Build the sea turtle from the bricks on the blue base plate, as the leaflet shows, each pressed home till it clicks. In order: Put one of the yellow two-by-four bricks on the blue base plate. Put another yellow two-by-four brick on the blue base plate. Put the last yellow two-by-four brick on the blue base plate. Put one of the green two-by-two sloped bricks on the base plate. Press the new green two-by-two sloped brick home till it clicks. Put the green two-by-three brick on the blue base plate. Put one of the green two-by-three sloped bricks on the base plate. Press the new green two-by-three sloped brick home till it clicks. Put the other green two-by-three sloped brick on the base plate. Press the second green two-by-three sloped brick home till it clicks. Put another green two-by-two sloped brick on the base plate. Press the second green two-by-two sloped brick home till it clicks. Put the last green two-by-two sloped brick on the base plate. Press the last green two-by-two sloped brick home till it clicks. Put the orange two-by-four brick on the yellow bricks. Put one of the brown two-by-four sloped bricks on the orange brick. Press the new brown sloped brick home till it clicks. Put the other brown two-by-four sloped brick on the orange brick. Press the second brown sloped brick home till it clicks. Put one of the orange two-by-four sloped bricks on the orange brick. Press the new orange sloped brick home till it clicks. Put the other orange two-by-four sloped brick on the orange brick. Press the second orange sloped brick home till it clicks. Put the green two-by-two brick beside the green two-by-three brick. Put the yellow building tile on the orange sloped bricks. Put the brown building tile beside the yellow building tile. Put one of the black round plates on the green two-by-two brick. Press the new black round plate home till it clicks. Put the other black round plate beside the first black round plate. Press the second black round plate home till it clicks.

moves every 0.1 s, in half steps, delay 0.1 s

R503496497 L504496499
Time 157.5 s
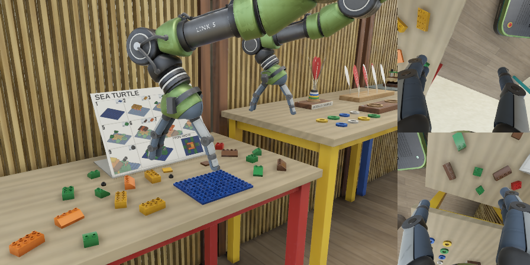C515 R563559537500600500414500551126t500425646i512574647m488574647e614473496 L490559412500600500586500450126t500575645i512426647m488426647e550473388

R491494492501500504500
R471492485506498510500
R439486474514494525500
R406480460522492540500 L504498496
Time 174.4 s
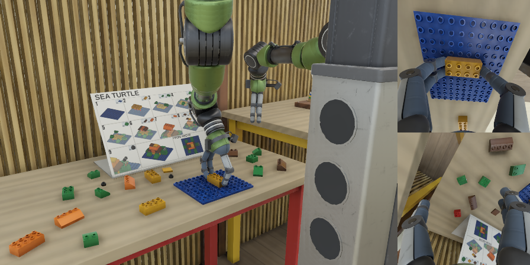C515 R554569557500600500477500403126t500425646i512574647m488574647e592501466 L512603487500600502557502418057t500536643i512462646m488462645e504500428

L498486498t500503500i500498500m500498500
L495470493500506500500t500503500i500497500m500497500
L485452484500514500500t500507501i500493500m500493500
L454450465502538502500i500495500m500494500
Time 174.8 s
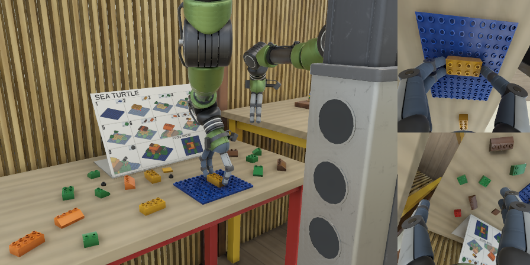C515 R553569558500600500477500403126t500425646i512574647m488574647e592501466 L512601487500600501557501418063t500540643i512459646m488459646e504501426

L424460446505562503500t500505501m500497500
L402478433507586504500t500502501
L397492428505596503500
L401496419499600504500
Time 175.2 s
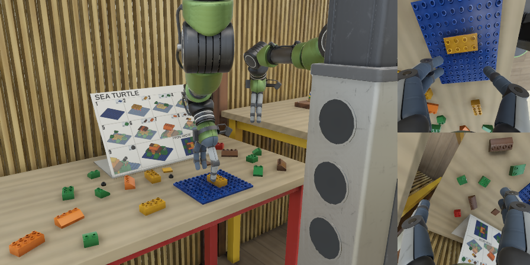C515 R554569557500600500477500403126t500425646i512574647m488574647e592501466 L502594480500600504531504405075t500546645i512455646m488455646e503503415

L405496410493600505500
L407496404491600504500
L404498405491600504500
L403498409495596503500
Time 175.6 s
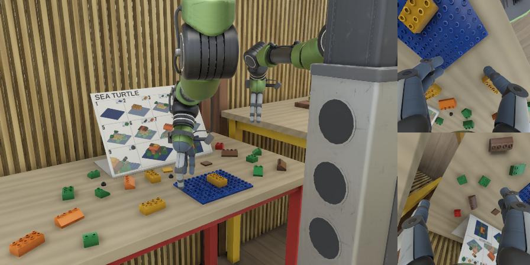C515 R553569557500600500477500403126t500425646i512574647m488574647e592501466 L486594467501600503476503403075t500547645i512455646m488455646e504505403

L406500416497586503500
L421500431499568504500
L442500448499548504500
L466500470499528504500
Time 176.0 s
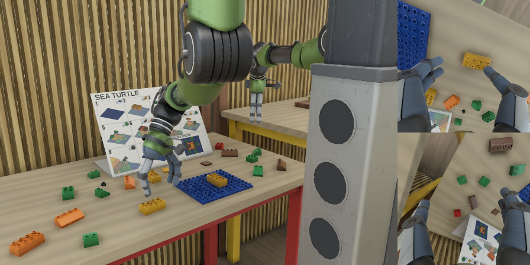C515 R553569557500600500477500403126t500425646i512574647m488574647e592501466 L471593453502600500433501426075t500547645i512455646m488455646e507505390

hold
hold
hold
L500500498
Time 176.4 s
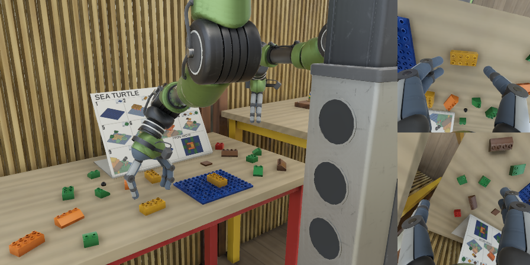C515 R553569557500600500477500403126t500425646i512574647m488574647e592501466 L466593449500600500424500435075t500547645i512455646m488455646e509504387

hold
L500508498
L503524497500498500500
L503538497
L505544497
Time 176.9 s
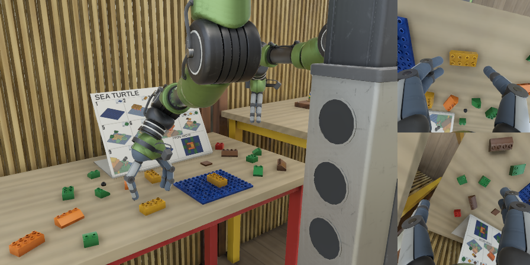C515 R553569557500600500477500403126t500425646i512574647m488574647e592501466 L466595449500600500425500434075t500547645i512455646m488455646e509504387

L503542497
L502532498
L500522498
hold
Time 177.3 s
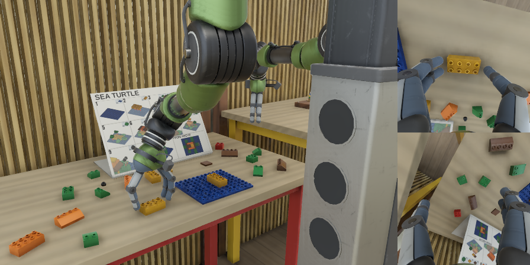C515 R553569557500600500477500403126t500425646i512574647m488574647e592501466 L467602449500600500425500434075t500547645i512455646m488455646e508505390

L500504498502500500500
hold
hold
hold
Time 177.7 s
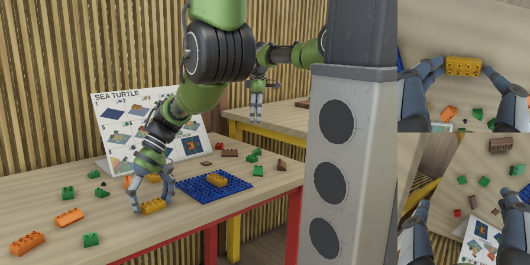C515 R553569557500600500477500403126t500425646i512574647m488574647e592501466 L467603449500600500425500434075t500547645i512455646m488455646e507505390

Lt500494500i500505500m500505500
hold
Li500505500m500505500
Lt500495500i500505500m500505500
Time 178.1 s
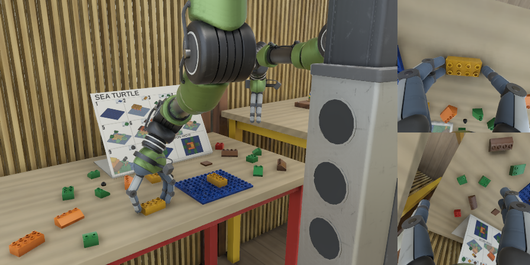C515 R553569557500600500477500403126t500425646i512574647m488574647e592501466 L467603449500600500425500434066t500542645i512458646m488458646e508505390

Lt500495500i500505500m500505500
Lt500495500i500505500m500505500
Lt500494500
Lt500480496i500515498m500515498
Lt500467490i500525495m500525495
Lt500463487i500529493m500529493
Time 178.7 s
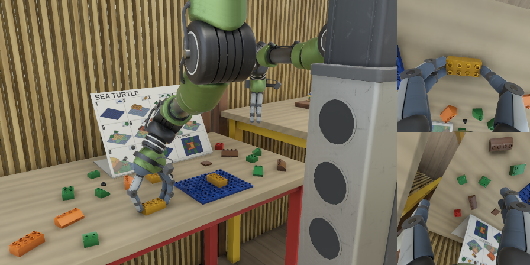C515 R553569557500600500477500403126t500425646i512574647m488574647e592501466 L467603449500600500425500434058t500537645i512462646m488462646e508505390

Lt500464487i500531492m500531492
Li500532492
L506488501500504500500m500532492
L513472507500512500500
L530460523500532500500
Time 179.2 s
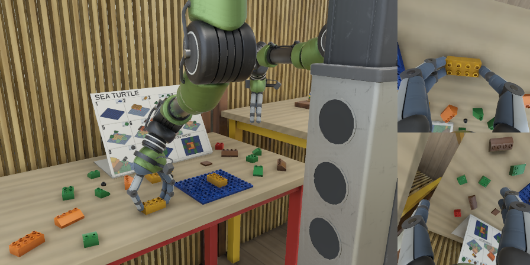C515 R553569557500600500477500403126t500425646i512574647m488574647e592501466 L467603449500600500424500435057t500536645i512462646m488462646e508505390

L552458544500560500500
L571466561500586500500
L579478569500602500500
L581488567500610500500
